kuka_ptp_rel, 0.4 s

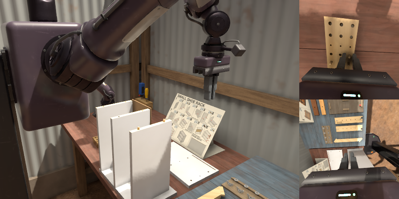R joints 150 46 -137 109 -79 35 -131, 450 -272 512, 1 -1 -100, -100 -3 -1, 7. L joints 63 49 -119 42 -41 20 95, 457 533 51, -1 0 -100, 4 100 0, 20. Torso joints 871. Base. Camera -72 -705 711, 54 78 -31, 82 -57 1

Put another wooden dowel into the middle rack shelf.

R: PTP_REL {A1 -0.04, A2 -0.04, A3 -0.01, A4 -0.06, A5 0.02, A6 0.01, A7 -0.02}
R: GRIP(8.7)
L: PTP_REL {A1 -0.09, A2 -0.36, A3 -0.10, A4 -0.62, A5 -0.12, A6 0.43, A7 -0.07}
L: GRIP(0.0)
